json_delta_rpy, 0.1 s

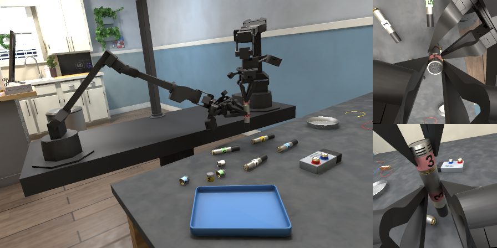R 365 129 129, 83 48 -27, 50 -86 0, 19. L 371 133 182, -1 0 -100, -86 50 1, 19. Camera 1051 -428 370, -87 41 -29, 45 89 -10

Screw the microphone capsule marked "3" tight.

{"right": {"position": {"x": -0.5, "y": 0.3, "z": 0.0}, "grip": 0.14}, "left": {"rotation": {"roll": -0.1, "pitch": 0.0, "yaw": -11.2}, "grip": 0.13}}
